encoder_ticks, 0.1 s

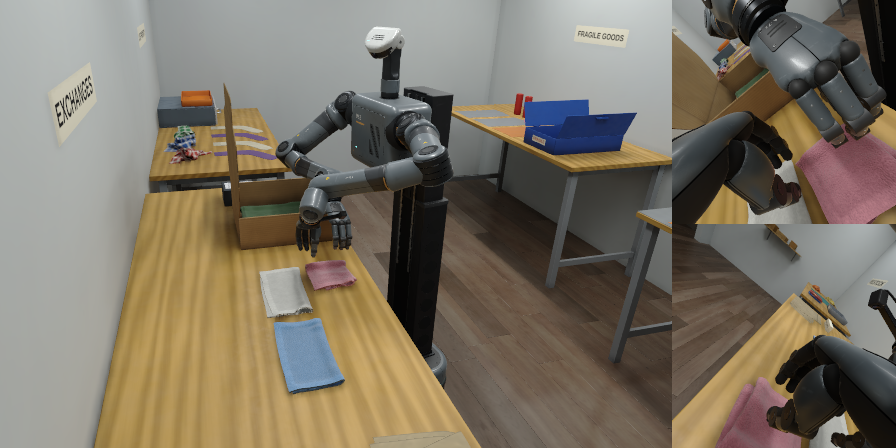R joints 48 28 -85 122 26 -50 32, 314 181 118, 2 15 -99, 20 97 15, 29, tips 17 24 123, 26 69 125, 6 69 125, -15 70 121. L joints 52 81 -70 122 113 -51 -64, 424 179 118, 0 0 -100, 19 98 0, 28, tips 17 -24 124, 26 -69 125, 6 -69 124, -15 -69 121. Torso joints 716. Base. Camera 1012 1509 860, -41 -81 -41, -89 45 1
2589,2367,1083,3434,2341,1483,2412,29,17,24,123,26,69,125,6,69,125,-15,70,121,2637,2968,1255,3433,3338,1469,1316,28,17,-24,124,26,-69,125,6,-69,124,-15,-69,121,716,0,0,2048

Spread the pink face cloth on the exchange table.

2614,2320,1099,3407,2364,1461,2418,29,17,24,123,26,69,125,6,69,125,-15,70,121,2635,3003,1282,3404,3399,1426,1256,29,17,-24,124,26,-70,125,6,-69,124,-15,-70,121,716,0,0,2048
